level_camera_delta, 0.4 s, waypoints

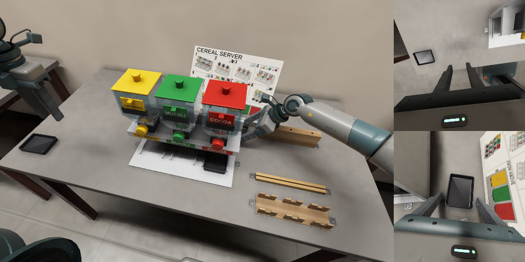R 191 612 544, -54 80 27, 45 0 89, 108. L -442 399 420, 1 100 0, 97 -1 -23, 43. Base. Camera 635, 0 75 66, 100 0 0

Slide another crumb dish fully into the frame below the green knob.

R500500500500501500445 L500500500 B500500500
